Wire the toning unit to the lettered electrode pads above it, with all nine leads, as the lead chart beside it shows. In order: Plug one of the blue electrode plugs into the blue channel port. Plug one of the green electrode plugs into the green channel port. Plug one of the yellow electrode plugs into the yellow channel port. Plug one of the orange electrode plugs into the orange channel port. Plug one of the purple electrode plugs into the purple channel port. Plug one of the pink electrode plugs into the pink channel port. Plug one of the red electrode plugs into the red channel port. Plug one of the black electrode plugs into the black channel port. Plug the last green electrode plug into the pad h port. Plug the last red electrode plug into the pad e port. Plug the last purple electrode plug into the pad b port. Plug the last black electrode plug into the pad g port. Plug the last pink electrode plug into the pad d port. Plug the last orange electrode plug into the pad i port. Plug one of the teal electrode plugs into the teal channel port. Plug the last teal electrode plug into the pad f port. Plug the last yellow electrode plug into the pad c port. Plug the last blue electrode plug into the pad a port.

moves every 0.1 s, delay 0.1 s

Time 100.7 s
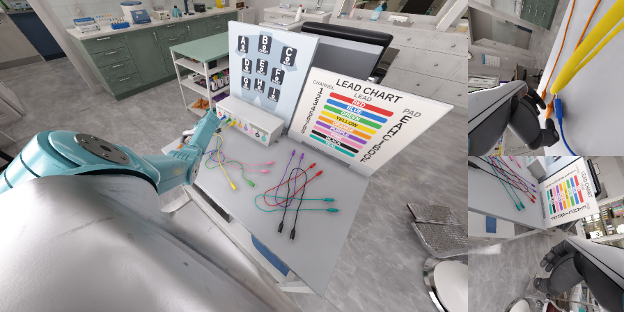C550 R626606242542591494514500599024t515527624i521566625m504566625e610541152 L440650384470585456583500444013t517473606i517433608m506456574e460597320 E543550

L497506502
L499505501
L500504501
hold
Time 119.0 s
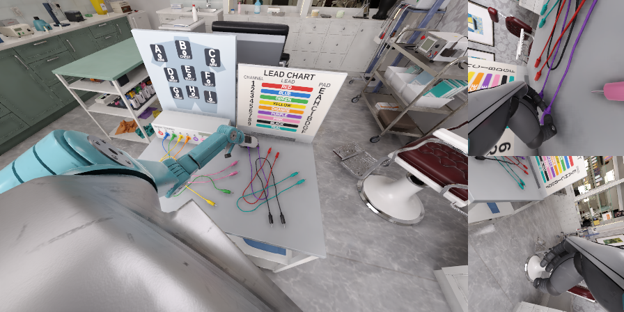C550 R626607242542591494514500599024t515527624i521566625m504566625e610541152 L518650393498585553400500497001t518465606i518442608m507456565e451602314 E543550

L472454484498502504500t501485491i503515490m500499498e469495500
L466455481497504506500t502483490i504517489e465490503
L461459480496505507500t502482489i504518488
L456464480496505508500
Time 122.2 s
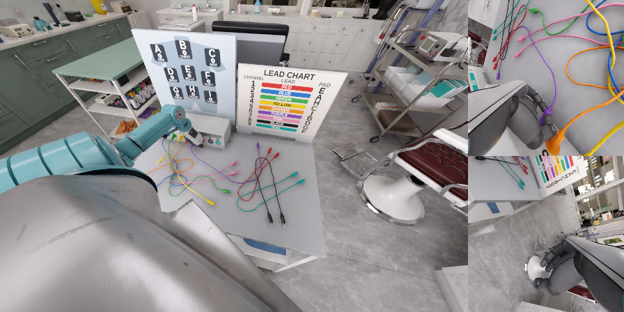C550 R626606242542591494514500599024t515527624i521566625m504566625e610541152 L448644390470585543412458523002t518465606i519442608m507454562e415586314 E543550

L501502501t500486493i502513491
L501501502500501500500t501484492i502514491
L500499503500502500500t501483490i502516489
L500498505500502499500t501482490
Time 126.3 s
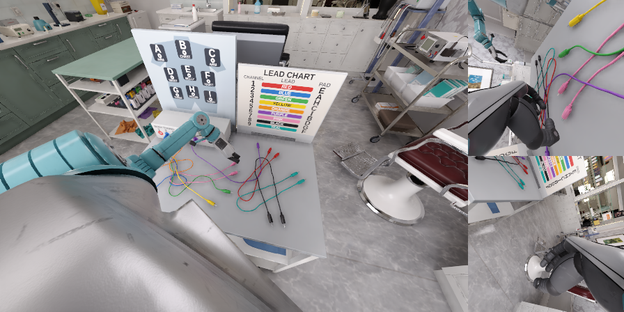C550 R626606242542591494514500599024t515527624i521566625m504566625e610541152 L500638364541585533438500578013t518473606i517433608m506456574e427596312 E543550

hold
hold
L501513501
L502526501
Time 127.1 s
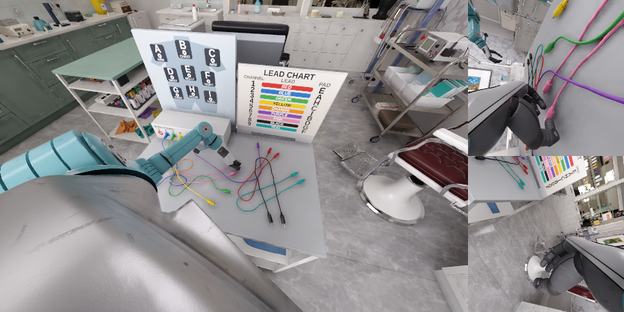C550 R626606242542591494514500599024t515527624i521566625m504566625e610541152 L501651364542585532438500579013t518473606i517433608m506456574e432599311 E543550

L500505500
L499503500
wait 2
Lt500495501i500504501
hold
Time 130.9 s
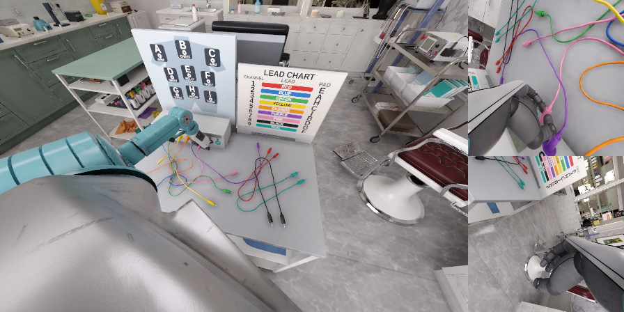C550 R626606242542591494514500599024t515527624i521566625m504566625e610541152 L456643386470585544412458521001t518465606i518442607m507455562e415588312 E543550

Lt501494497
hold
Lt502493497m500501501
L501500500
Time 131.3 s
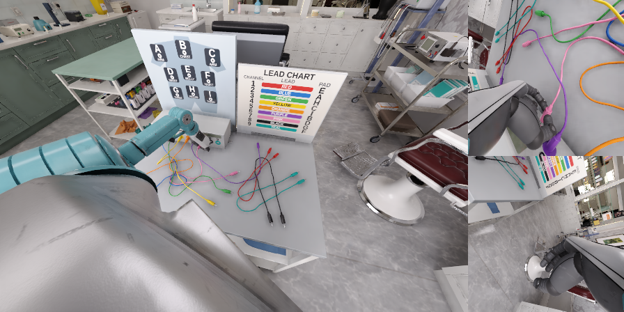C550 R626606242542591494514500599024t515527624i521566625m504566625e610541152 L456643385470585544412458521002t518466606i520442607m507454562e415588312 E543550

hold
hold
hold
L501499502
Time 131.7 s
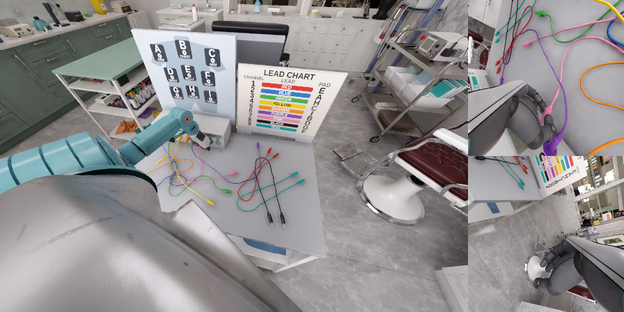C550 R626606242542591494514500599024t515527624i521566625m504566625e610541152 L457643385470585544412458521002t519466606i519442607m507455562e415588312 E543550

L503498505
L503499506
L502500505
L501500504
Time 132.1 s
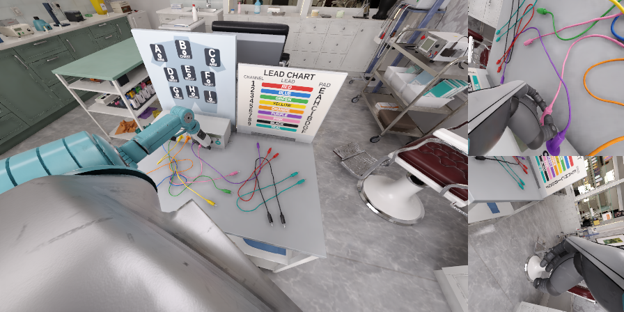C550 R626606242542591494514500599024t515527624i521566625m504566625e610541152 L458643387470585544412458521002t519466606i519442607m507455562e416588314 E543550

L501500504
L501501503
L501501502
L501501501
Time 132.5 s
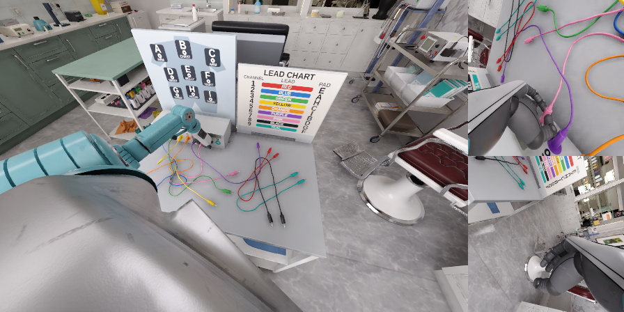C550 R626606242542591494514500599024t515527624i521566625m504566625e610541152 L458643389470585544412458521002t519466606i519442607m507455562e418588315 E543550

L501502501
L501502501
hold
L500500502501501500500
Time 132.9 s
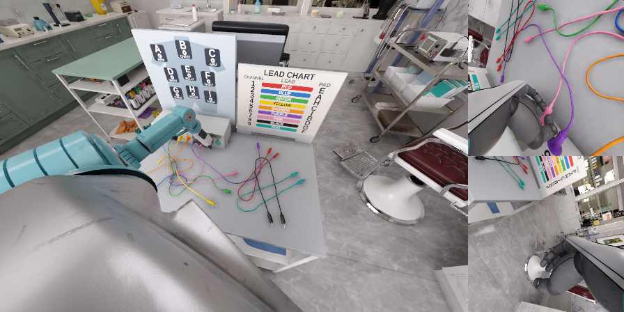C550 R626606242542591494514500599024t515527624i521566625m504566625e610541152 L458644389470585544412458521002t519466606i519442607m507455562e418588315 E543550

L500499504502503500500t500490495i501510494
L499498505502504500500t500488494i502512493
L499498506503503499500t500486493i503513492
L499498505502502499500t500484492i503515491
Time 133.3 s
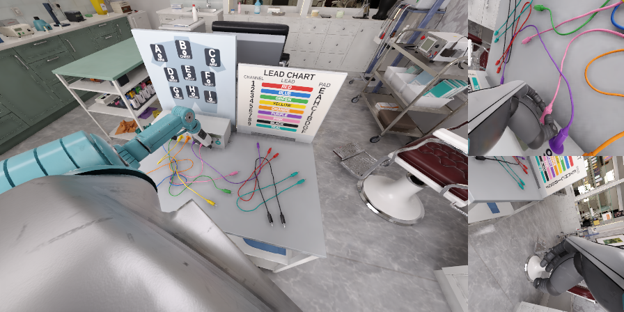C550 R626606242542591494514500599024t515527624i521566625m504566625e610541152 L458643390472584547413458524002t519466606i518442607m507455562e418588315 E543550

Lt501482491i504517489
hold
hold
L499497506i504517488e504501502
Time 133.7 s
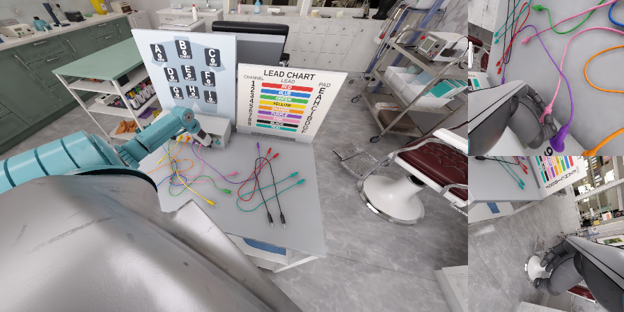C550 R626606242542591494514500599024t515527624i521566625m504566625e610541152 L458643390473583548413458525002t519465606i518442607m507455562e417588315 E543550

L498497510501500500500
L499496512
L500496512
L501496513t500485492
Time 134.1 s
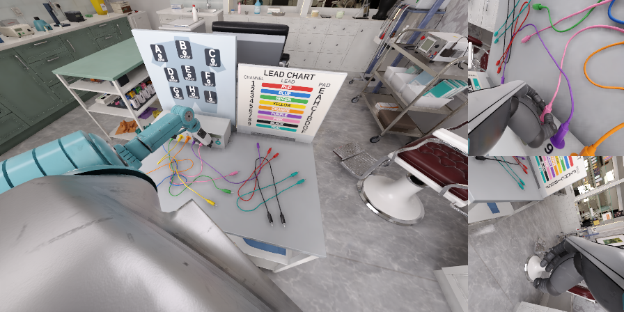C550 R626607242542591494514500599024t515527624i521566625m504566625e610541152 L458643392473583548413458525000t520464605i518441607m507455562e419588316 E543550

L501497511
L500496511t500484490i504517489
hold
hold
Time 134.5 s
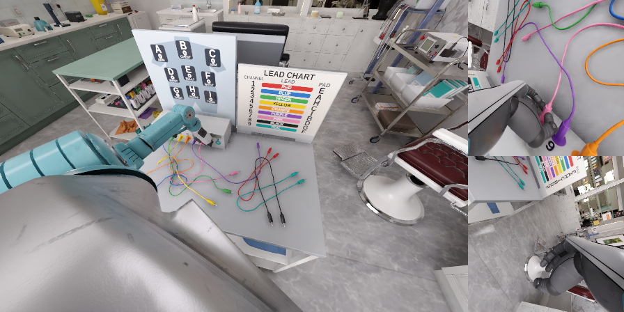C550 R626607242542591494514500599024t515527624i521566625m504566625e610541152 L458643393473583548413458525000t521463604i518441607m507455562e420588317 E543550

hold
L500498503t499489494i503514492
L500499499t500496498i501505498
L500500498t500501500i500500499
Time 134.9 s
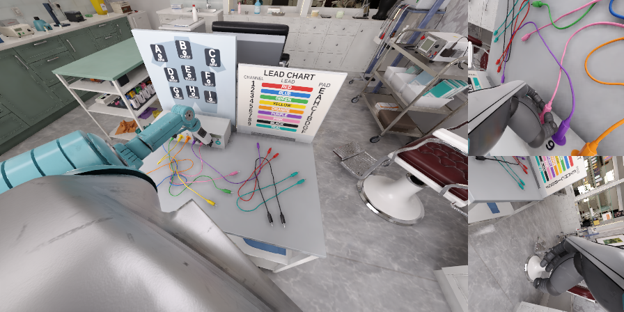C550 R626607242542591494514500599024t515527624i521566625m504566625e610541152 L458643393473583549413457525000t521463604i518441608m507455562e419588316 E543550

Li500499500
L500500499t501502501i500498500
L500499499t501502500i500498500
L502493495t500505501i499494500m500500502
L505486491t497507502m500501506
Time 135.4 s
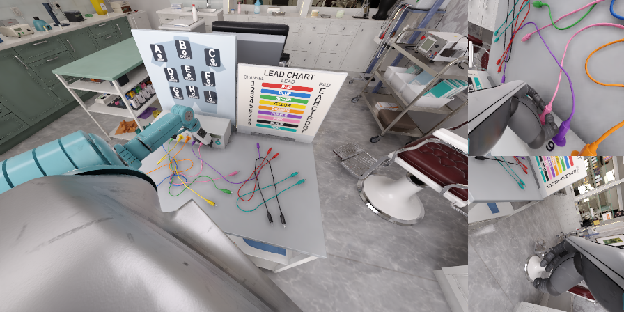C550 R626607242542591494514500599024t515527624i521566625m504566625e610541152 L458643392473583549413458524004t521466605i518438608m507455562e418588315 E543550

L512479485t497505502m500502507
L521474481500500499500t497503501i500499500m500501507
L535474481500503495500m500500506
L547476485500505491500
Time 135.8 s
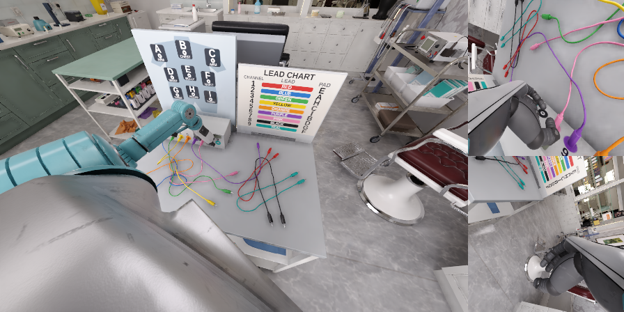C550 R626607242542591494514500599024t515527624i521566625m504566625e610541152 L464635386474583549413458524012t519472607i517433608m507457570e416587314 E543550

L555481490499506490500
L559486494499506490500e531511511
L561490497500506490500m500500501e537512511
L562494499500505491500e540511511
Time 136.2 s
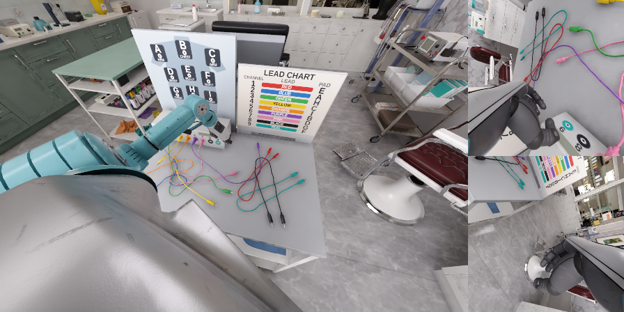C550 R626607242542591494514500599024t515527624i521566625m504566625e610541152 L487626381489586550410470532013t518473607i517433608m507457573e425590318 E543550

L562498502499505491500
L562501503499505490500
L561505504499505490500
L560510505499505490500
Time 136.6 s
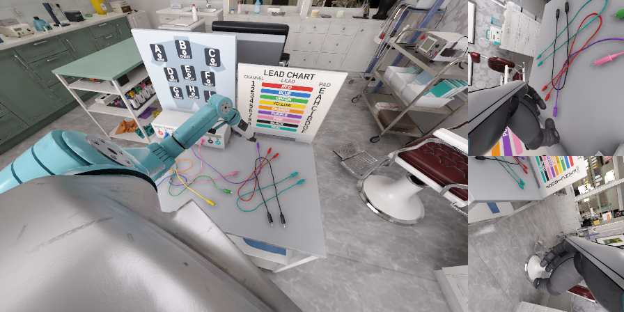C550 R626606242542591494514500599024t515527624i521566625m504566625e610541152 L514625382505587550409483539013t518473607i517433608m507457574e443594323 E543550

L556516506499505489500
L550521506499505489500
L536526505500504492500
L522527503
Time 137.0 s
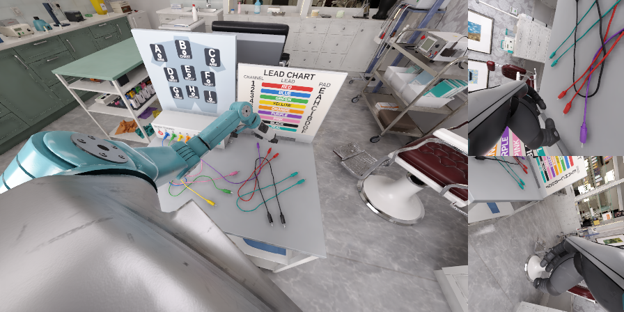C550 R626606242542591494514500599024t515527624i521566625m504566625e610541152 L540631384521586547411497545013t518473607i517433608m507457574e462594324 E543550

L509518501
L502507500
L499502500
hold
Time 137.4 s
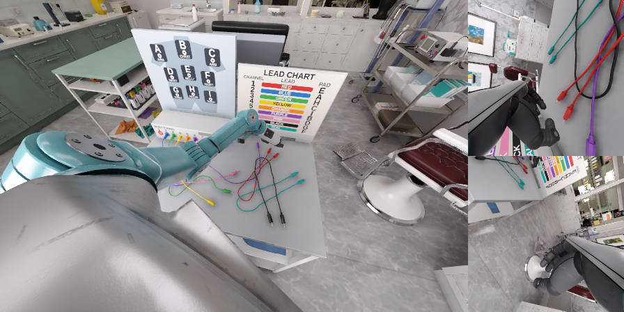C550 R626606242542591494514500599024t515527624i521566625m504566625e610541152 L546638385525585547412500547013t518473607i517433608m507457574e468593324 E543550

hold
hold
L499500501
hold
hold
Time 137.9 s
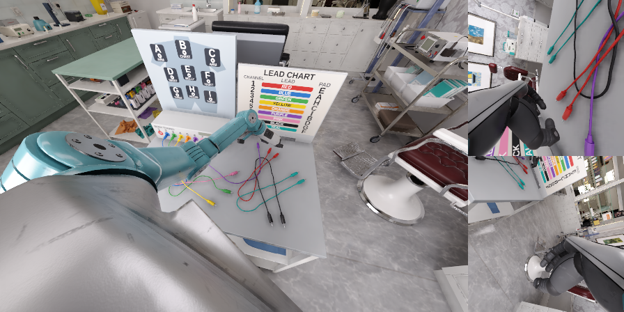C550 R626606242542591494514500599024t515527624i521566625m504566625e610541152 L545639385525585547412500547013t518473607i517433608m507457574e468593324 E543550

hold
L498513500
L497526500500499500500
L498529499
L499524500
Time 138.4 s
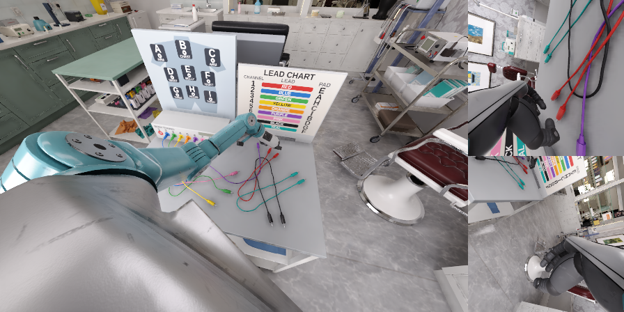C550 R626606242542591494514500599024t515527624i521566625m504566625e610541152 L545644385524585547411500546013t518473607i517433608m507457574e468594323 E543550

L500517500
L500510500
L500505500
hold
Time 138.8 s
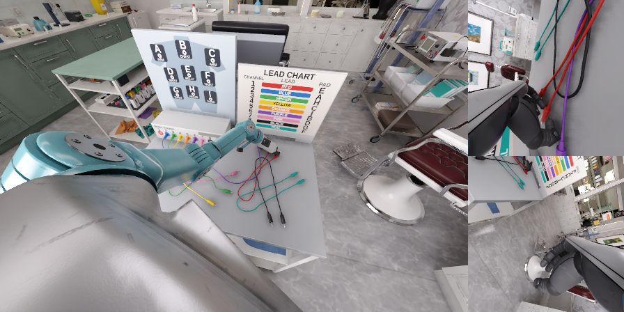C550 R626606242542591494514500599024t515527624i521566625m504566625e610541152 L545652385524585547411500546013t518473607i517433608m507457574e471594322 E543550

hold
Lt500497500i500503500
Lt500495500i500505500
hold
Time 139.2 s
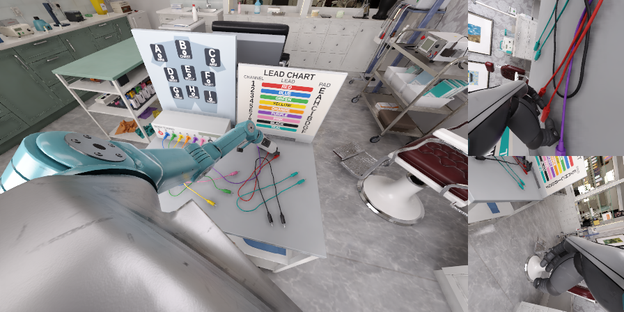C550 R626606242542591494514500599024t515527624i521566625m504566625e610541152 L545652385524585547411500546011t517472606i517435607m507457574e471594322 E543550

Li500505500
Li500504501
Lt500499500i500504501
Lt500498500i500505500
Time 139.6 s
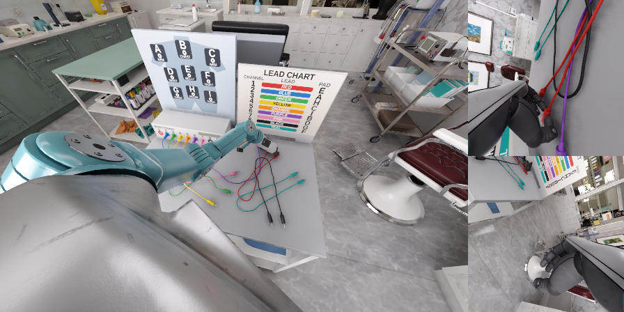C550 R626606242542591494514500599024t515527624i521566625m504566625e610541152 L545652385525585547411500546004t517468606i518440608m507457574e471594322 E543550

Lt500499500i500501500
Lt501494497i501506497m500500499
Lt502487492i503512492m500500497
Lt503482489i504517489
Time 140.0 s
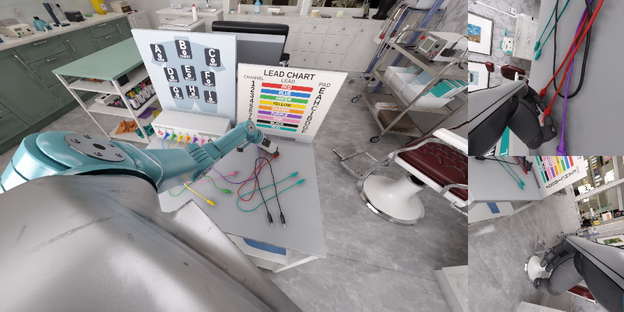C550 R626606242542591494514500599024t515527624i521566625m504566625e610541152 L545652385525585547411500546002t518466606i518441608m507457574e471594322 E543550

Lt502483490m500500497
Lt502483491i501518489m500500497
L499502500m500500497
Lm500500497
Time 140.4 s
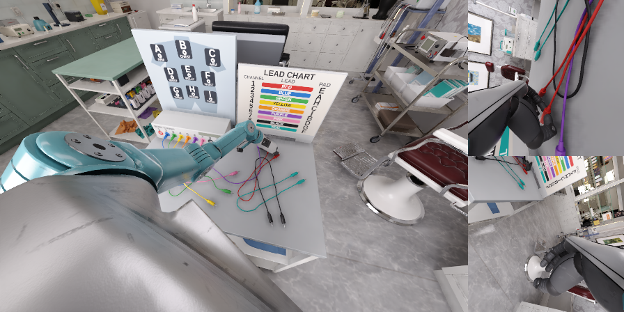C550 R626606242542591494514500599024t515527624i521566625m504566625e610541152 L545652385525585547411500546001t518465606i518442607m507456570e471594322 E543550

Lm500500497
hold
L498494499499500500500m500500497
L496479495498500499500
L492463488496499497500t501485491i503515490m500500497
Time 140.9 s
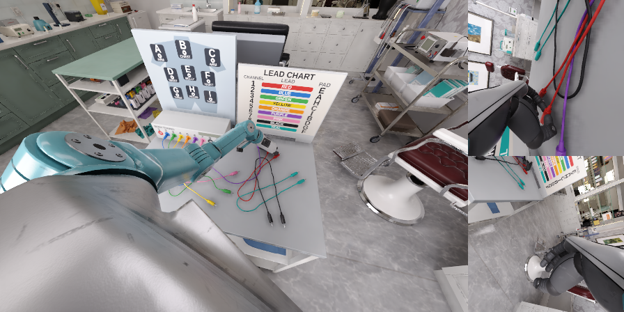C550 R626606242542591494514500599024t515527624i521566625m504566625e610541152 L544651385524585547411500546001t518465606i518442608m507456566e470594322 E543550

L484455478493499495500t501490494i502512493
L479455470491499494500t501488493i503513492m500499498e465512488
L476460465490500493500t501486492i503515490e466512485
L476468465490500493500t502484491i504516489
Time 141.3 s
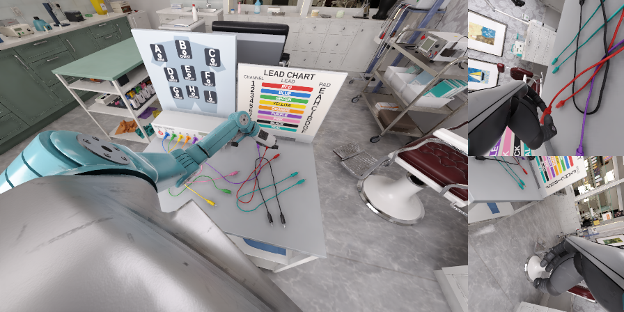C550 R626606242542591494514500599024t515527624i521566625m504566625e610541152 L539633376529587540411510544001t518466606i518442608m507456563e457598319 E543550

L479476469490500493500t502482490i504518488m500499500
L485484478491500494500
L492493490
Lt501483491i503517489
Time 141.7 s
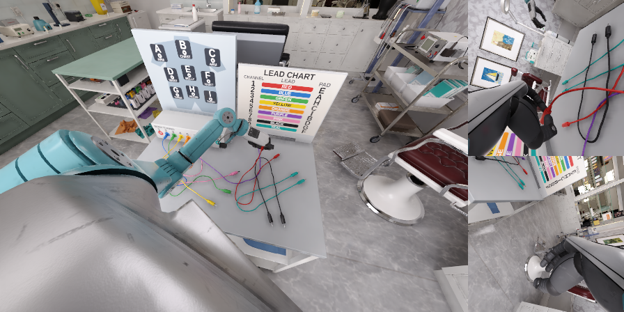C550 R626606242542591494514500599024t515527624i521566625m504566625e610541152 L530622363538588528412524541002t518465606i518442608m507455562e445602313 E543550

Lt501487493i503513491m500500499
Lt500492496i502510494
Lt500493497i501509495
hold
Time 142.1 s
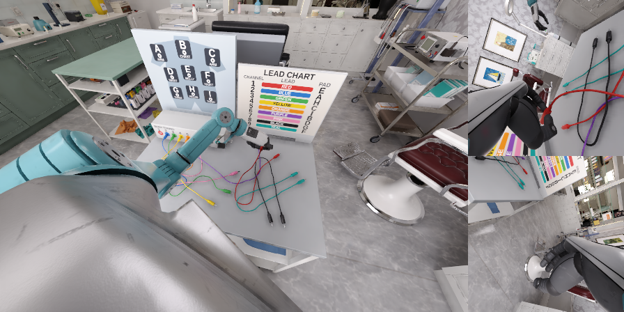C550 R626606242542591494514500599024t515527624i521566625m504566625e610541152 L530622362538588527413526541002t518466606i518442608m507455562e445602313 E543550

Lm500500501 B497505502
B492516505
B485528507
L497500501 B480538510
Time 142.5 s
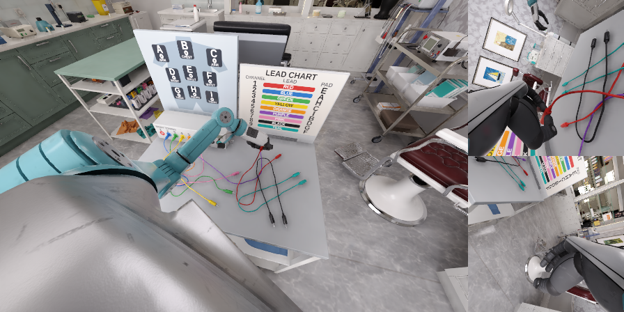C550 R626607242541591494514500599024t515527624i521566625m504566625e608541152 L529622362538588527412525541002t518466606i518442608m507455562e444602313 E543550

B476546513
B473551514
B472553514
B472552514
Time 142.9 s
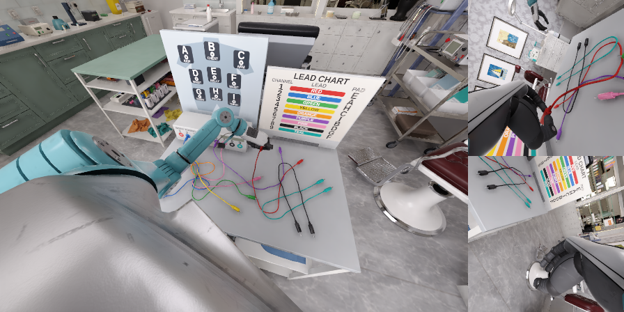C550 R626607242542591494514500599024t515527624i521566625m504566625e609541152 L530622362538588527413525541002t518466606i518442608m507455563e444602313 E543550

B474548513
B478541511
B483532509
B488522506
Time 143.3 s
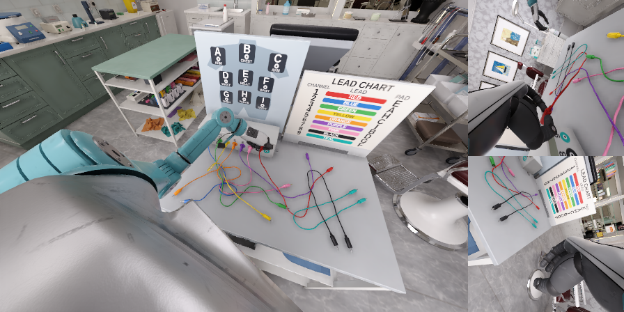C550 R626606242542591494514500599024t515527624i521566625m504566625e610541152 L530622362539588527413526541002t518466606i518442608m507455563e445602313 E543550

L502500499500500500500 B494510503
B498506502
B496513503
B490526506
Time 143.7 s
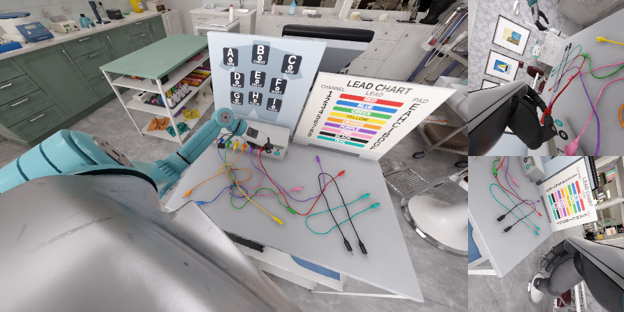C550 R626606242542591494514500599024t515527624i521566625m504566625e609541152 L530622362539588527413526541002t518466606i518442608m507455563e445602313 E543550

B484538510
B480548512
B478554513
B478556514
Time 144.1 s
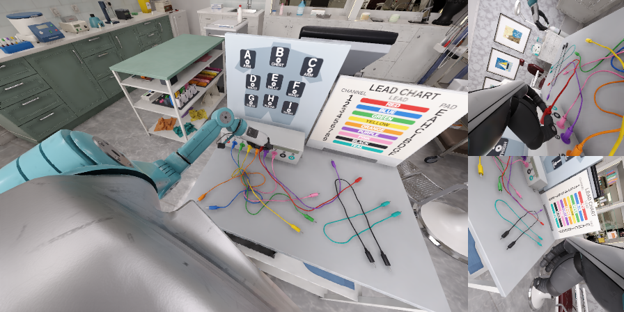C550 R626606242542591494514500599024t515527624i521566625m504566625e610541152 L530622362539588527413526541002t518466606i518442608m507455563e445602313 E543550

B478555514
B479551513
B481545512
B485536510
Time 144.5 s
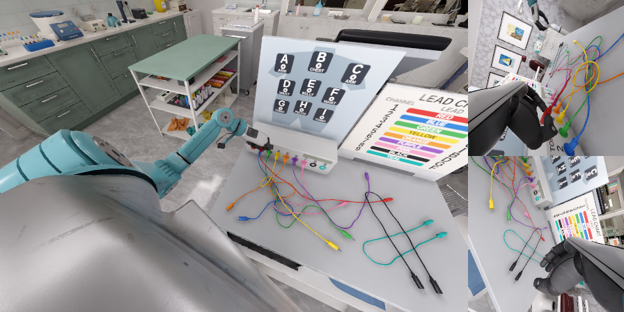C550 R626606242542591494514500599024t515527624i521566625m504566625e610541152 L530622362539588527413526541002t518466606i518442608m507455563e445602312 E543550

L501500500 B490525507
B495513503
hold
hold
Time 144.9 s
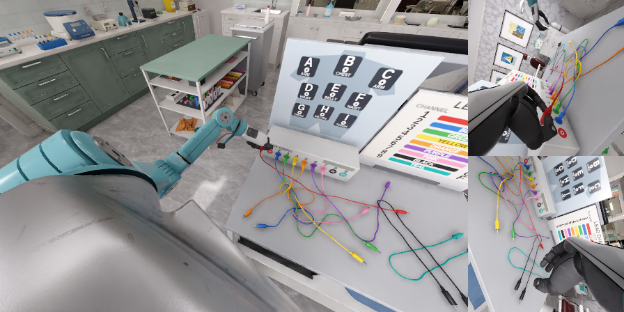C550 R626606242542591494514500599024t515527624i521566625m504566625e610541151 L530622362539588526413526541002t518466606i518442608m507455563e446602312 E543550

hold
hold
hold
hold
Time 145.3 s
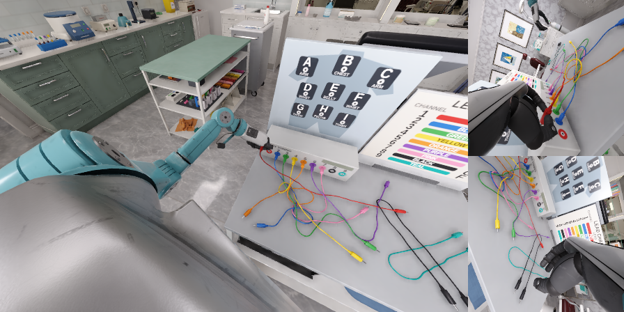C550 R626606242542591494514500599024t515527624i521566625m504566625e610541152 L530622362539588527413526541002t518466606i518442608m507455563e445602313 E543550

hold
E492500
E468502
E435504
